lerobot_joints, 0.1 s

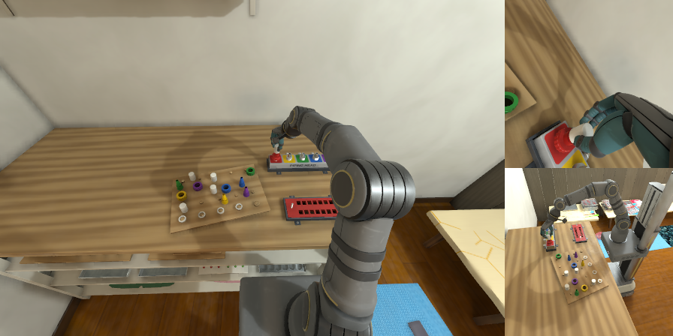R joints 15 23 19 86 5 36 -22, 595 42 109, 2 -1 -100, 95 32 1, 15, tips 13 26 104, 20 53 105, 6 55 105. Torso joints 450. Base. Camera 21 157 583, 70 -2 -72, -3 -100 0
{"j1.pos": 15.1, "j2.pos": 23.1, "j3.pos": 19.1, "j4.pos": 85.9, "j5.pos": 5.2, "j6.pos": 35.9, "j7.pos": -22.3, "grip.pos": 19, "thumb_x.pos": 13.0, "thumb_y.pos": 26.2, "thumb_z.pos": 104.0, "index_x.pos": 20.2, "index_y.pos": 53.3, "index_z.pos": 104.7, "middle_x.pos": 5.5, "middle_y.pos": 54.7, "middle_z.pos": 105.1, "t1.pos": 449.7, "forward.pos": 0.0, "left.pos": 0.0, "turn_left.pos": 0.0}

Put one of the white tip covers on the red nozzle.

{"j1.pos": 15.1, "j2.pos": 23.4, "j3.pos": 19.1, "j4.pos": 86.7, "j5.pos": 5.2, "j6.pos": 34.7, "j7.pos": -22.4, "grip.pos": 0, "thumb_x.pos": 13.8, "thumb_y.pos": 38.2, "thumb_z.pos": 100.2, "index_x.pos": 19.2, "index_y.pos": 47.8, "index_z.pos": 102.9, "middle_x.pos": 4.5, "middle_y.pos": 46.7, "middle_z.pos": 102.1, "t1.pos": 449.7, "forward.pos": 0.1, "left.pos": -0.1, "turn_left.pos": 0.0}
